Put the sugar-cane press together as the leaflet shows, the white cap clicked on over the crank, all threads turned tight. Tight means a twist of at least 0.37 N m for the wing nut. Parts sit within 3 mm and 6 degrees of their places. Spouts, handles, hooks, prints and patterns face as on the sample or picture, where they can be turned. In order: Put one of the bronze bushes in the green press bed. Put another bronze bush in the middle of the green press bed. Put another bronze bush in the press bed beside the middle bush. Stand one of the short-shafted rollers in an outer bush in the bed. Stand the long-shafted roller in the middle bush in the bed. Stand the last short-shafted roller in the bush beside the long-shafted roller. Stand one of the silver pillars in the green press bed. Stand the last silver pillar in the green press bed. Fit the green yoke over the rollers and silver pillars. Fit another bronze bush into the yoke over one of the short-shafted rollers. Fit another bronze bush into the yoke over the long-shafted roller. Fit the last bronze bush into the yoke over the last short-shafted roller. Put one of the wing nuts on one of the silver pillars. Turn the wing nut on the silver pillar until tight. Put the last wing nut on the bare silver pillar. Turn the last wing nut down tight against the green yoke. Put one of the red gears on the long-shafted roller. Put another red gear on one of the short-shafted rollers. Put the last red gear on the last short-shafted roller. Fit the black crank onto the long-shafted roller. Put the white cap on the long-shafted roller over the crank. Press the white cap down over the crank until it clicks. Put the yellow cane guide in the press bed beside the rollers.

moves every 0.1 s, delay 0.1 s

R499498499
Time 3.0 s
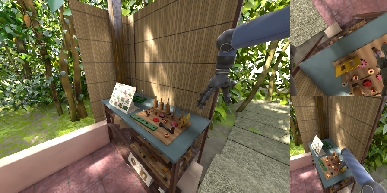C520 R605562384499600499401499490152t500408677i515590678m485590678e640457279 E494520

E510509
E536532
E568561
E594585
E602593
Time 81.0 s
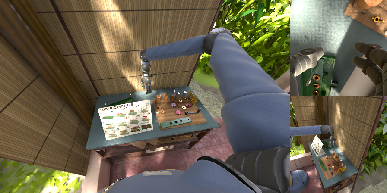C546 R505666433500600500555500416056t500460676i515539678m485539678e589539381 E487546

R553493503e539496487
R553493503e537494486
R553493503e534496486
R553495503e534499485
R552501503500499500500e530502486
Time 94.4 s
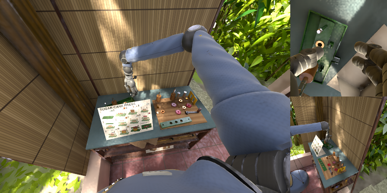C546 R472663421499600500573500431056t500460677i515539678m485538678e570535384 E487546

R552494509e540496494
R552495508e542496492
R552494509500501499500
R553494509
R552494509
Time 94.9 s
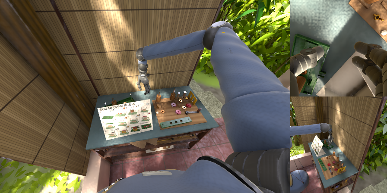C546 R498660426500600500572500431056t500460677i515539678m485538678e589532381 E487546

R552494509
R553494509e535497487
R553494508500501500500e534496486
R552494508
R552494509
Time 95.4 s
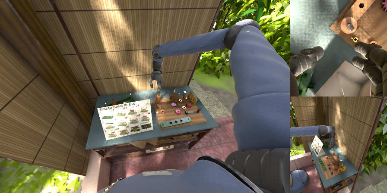C546 R527658431500600499572500430056t500460677i515539678m485538678e610530373 E487546

R552494509
R552494509
R553497509500501499500e526500485
R552502508e522502487
R546511508e518508490
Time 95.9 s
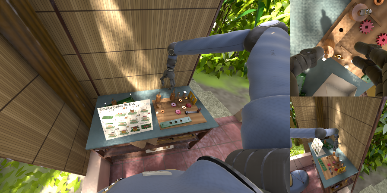C546 R556656437499600499571500430056t500460677i515539678m485538678e627530364 E487546

R540522506e513515494
R527530504e506518499
R516531502501501499500
R507526500
R502519499
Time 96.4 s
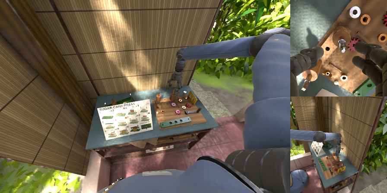C546 R575669441500600499571500429056t500460677i515539678m485538678e633536361 E487546

R500512498
R499507498
R500504499
R500502499
hold
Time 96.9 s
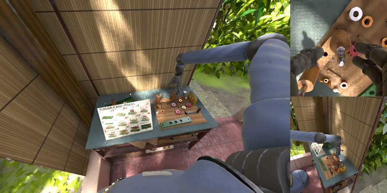C546 R576677441500600500570500429056t500460677i515539678m485538678e633540362 E487546

R499499499
hold
hold
hold
R500502498
R500507498
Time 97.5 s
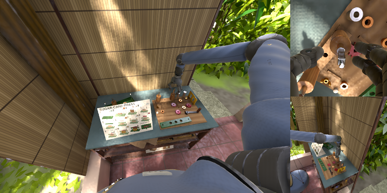C546 R576677441500600500570500429056t500460677i515539678m485538678e633540362 E487546

R501514498
R501518498
R500519497
R499516498
R499511499
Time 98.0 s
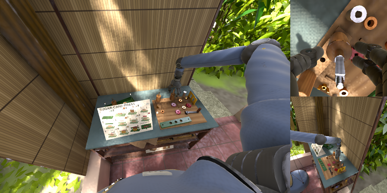C546 R576686440500600500571500429056t500460677i515539678m485538678e632545363 E487546

R499506498
R499501498
hold
Rt500504500i500496500m500495500
R499499499t500505500i500495500
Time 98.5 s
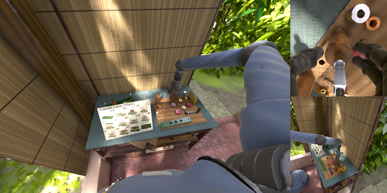C546 R576689440500600500570500429055t500461677i515539678m485538678e631547363 E487546

Rt500505500i500495500m500495500
Rt500505500i500495500m500495500
Rt500505500i500495500m500495500
Rt500499500i500499500m500494500
Rt500505499i500496499m500496499
Rt500511497i500492498m500493498
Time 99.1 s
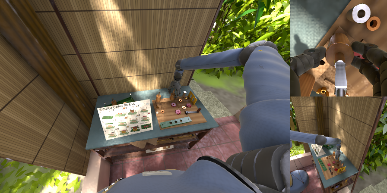C546 R576689440500600500570500429044t500466677i515533679m485532679e631547363 E487546

R499498499t500517495i500489497m500490497
hold
Rt500516496i500488497m500488497
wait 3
R499493499e497496502
R499489499e498495501
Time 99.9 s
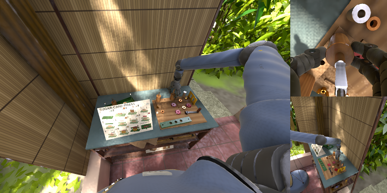C546 R576690440500600500570500429041t500468677i515532678m485531678e631547363 E487546

R499483499
R499479498
R496476498
R491476497
R484472496499501500500
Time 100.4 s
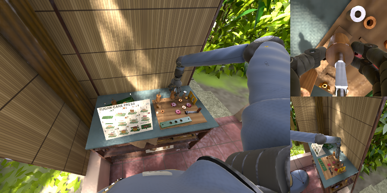C546 R575680440500600500570500429041t500468677i515532678m485531678e633541362 E487546

R478465496
R472459495500502500500
R469455494e488479505
R465453494500502500500
R462455493500503500500
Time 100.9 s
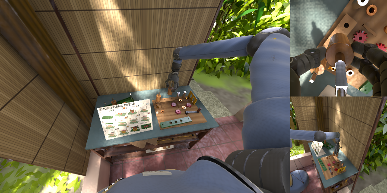C546 R564663438500600500569500427041t500468677i515532678m485531678e630533362 E487546

R457463492499503500500
R452470492499503500500
R448480491e468492516
R445488490500502500500e465495517
R444496490500503500500e463501518
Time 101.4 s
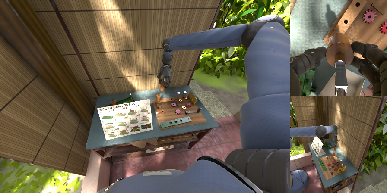C546 R540646435500600500565500424041t500468677i515532678m485531678e619525367 E487546

R444502490500503500500e461505518
R445505490500502500500e461507517
R445505490500502500500e460508516
R445504490501502500500e458508515
R444505489501502501500e457510514
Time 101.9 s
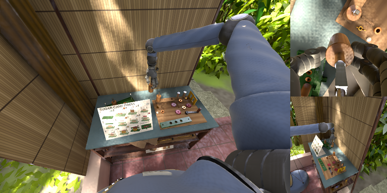C546 R511648430501600500561499421041t500468677i515532678m485531678e598526376 E487546

R444505489500503501500e458510512
R445504490500503501500e455510511
R445505490500503500500e455509509
R445505490501503500500
R445506490501503500500
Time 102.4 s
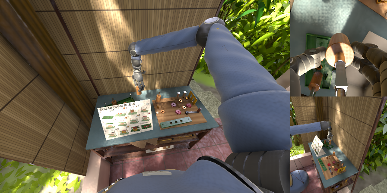C546 R481652425500600500557499418041t500468677i515532678m485531678e574530383 E487546

R445508490500503500500
R447513490500503501500
R449518491501503501500
R454525491501503500500e453521499
R458528492501503500500
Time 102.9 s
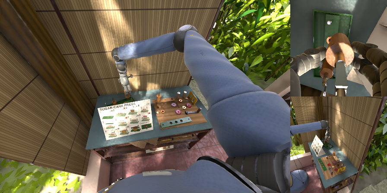C546 R452660420500600500552499415041t500468677i515532678m485531678e549538385 E487546

R466529493
R473526495501502501500
R482521496
R487514496
R492508497500501500500
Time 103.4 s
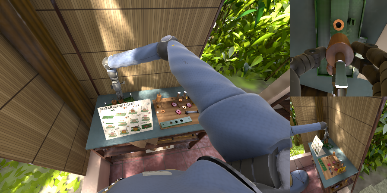C546 R436674418500600500549500413041t500468677i515532678m485531678e531548383 E487546

R494505498
R496503498
R497501498501500500500
R498499498
R499499498
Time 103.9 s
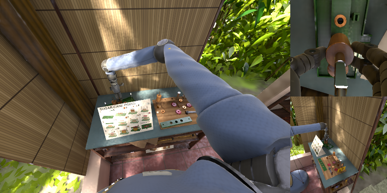C546 R433679417500600500548500412041t500468677i515532678m485531678e528551383 E487546

hold
R499498499
hold
hold
hold
R500501498
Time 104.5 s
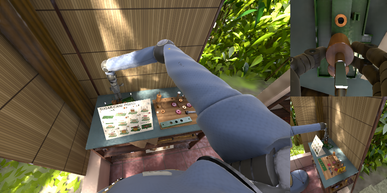C546 R432679417500600500548500412041t500468677i515532678m485531678e527551383 E487546

R501504498500501500500
R500504498
R500503499
R499503499
R499504499
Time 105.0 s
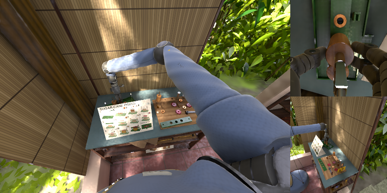C546 R433682417500600500547500412041t500468677i515532678m485531678e527553383 E487546

R499507499
R500509499
R500508498
R500504498
R499501498
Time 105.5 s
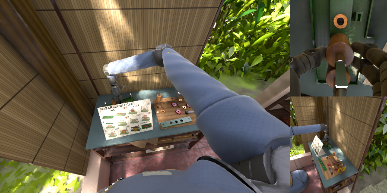C546 R433687417500600500547500412041t500468677i515532678m485531678e527556383 E487546

hold
hold
hold
R500500499t500512496i500491498m500491497
Rt500504499i500497499m500497499
Rt500499500i500501500m500501500
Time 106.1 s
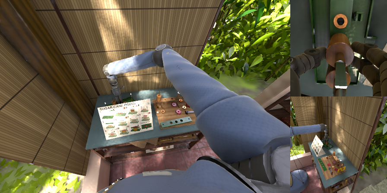C546 R432687417500600500547500412042t500467677i515532678m485531678e526557383 E487546

Rt500498500i500502500m500502500
Rt500497500i500503500m500503500
Rt500496500i500504500m500504500
Rt500495500i500505500m500506500
R499498498i500503500m500504500
Rt500498500
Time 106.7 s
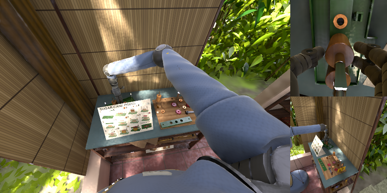C546 R433688417500600500547500412053t500461677i515538678m485537678e526557383 E487546

hold
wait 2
R500495499
R500490499
R499482499
R499475498
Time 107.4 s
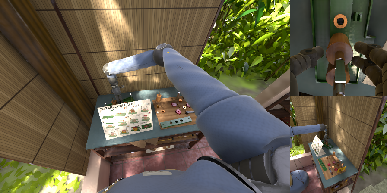C546 R433684417500600500547500412055t500460677i515538678m485538678e527555383 E487546

R499470499e500483500
R500468499m500501500e502481501
R506470500e506481501
R515476501500501500500e514488502
R529481504500502500500e527490504
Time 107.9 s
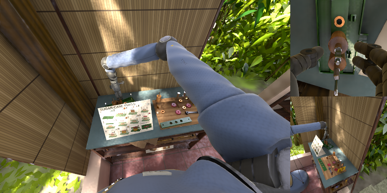C546 R435671418500600501547501412056t500460677i515538678m485539678e530548384 E487546

R543491505499503500500
R549494507
R551498508500502500500
R551499507500502499500
R550500506499503499500
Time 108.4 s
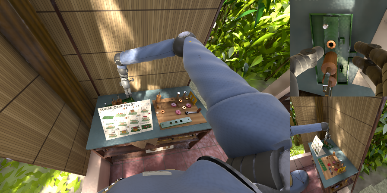C546 R459668421500600501543501410056t500460677i515538678m485539678e552543386 E487546

R550500507e541498498
R551500507500502500500e542496496
R551500507500503500500
R552500507
R552499508500502499500
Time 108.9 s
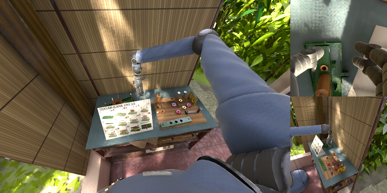C546 R487667426499600500539500408056t500460677i515538678m485539678e577540384 E487546

R551500507500503499500
R551500507
R551501506500502500500e535499490
R549502506500502500500
R546505506500502500500
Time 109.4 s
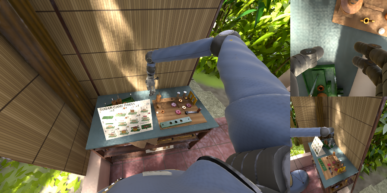C546 R515669430500600500535500406056t500460677i515538678m485539678e599541378 E487546

R540509505500502499500
R533509505500502499500
R522510503
R514509501500501500500
R508506500500501500500
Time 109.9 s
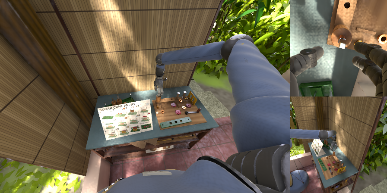C546 R532675433500600500532500405056t500460677i515538678m485539678e611543374 E487546

R506504500
R504502499
R502501499
R501500499
hold
